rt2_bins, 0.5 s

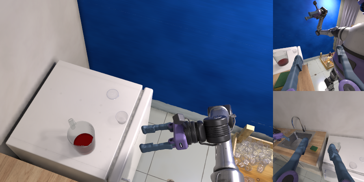R 355 -317 487, 89 33 -31, 21 -91 -35, 60. L 430 51 352, -43 -90 -7, -87 40 29, 100. Camera 299 10 1271, 15 -51 -84, -94 -33 3

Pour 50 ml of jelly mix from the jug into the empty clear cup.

0 186 103 71 109 150 130 165 128 128 128 128 128 128 0
